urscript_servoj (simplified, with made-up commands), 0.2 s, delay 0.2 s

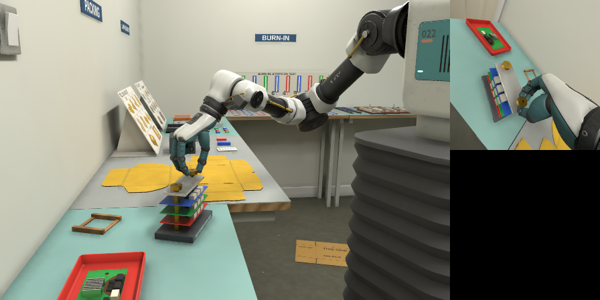R joints -4 51 124 37 -73 26, 429 -366 932, 0 0 -100, 100 2 0, 18, tips 15 30 124, 24 64 125, 6 63 126, -10 42 57, -22 41 52. Torso joints 364. Base. Camera 757 499 1190, -42 -88 -22, -90 43 0
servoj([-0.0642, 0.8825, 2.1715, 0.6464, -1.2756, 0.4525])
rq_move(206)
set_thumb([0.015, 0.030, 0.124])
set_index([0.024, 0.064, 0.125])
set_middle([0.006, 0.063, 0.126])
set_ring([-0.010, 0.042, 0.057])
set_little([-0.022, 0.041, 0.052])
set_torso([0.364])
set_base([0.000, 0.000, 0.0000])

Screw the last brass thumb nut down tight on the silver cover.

servoj([0.1575, 0.3320, 2.0913, -0.1064, -1.7357, 0.7147])
rq_move(245)
set_thumb([0.017, 0.043, 0.121])
set_index([0.023, 0.056, 0.123])
set_middle([0.006, 0.056, 0.123])
set_ring([-0.011, 0.042, 0.057])
set_little([-0.021, 0.041, 0.052])
set_base([0.000, 0.000, -0.0001])
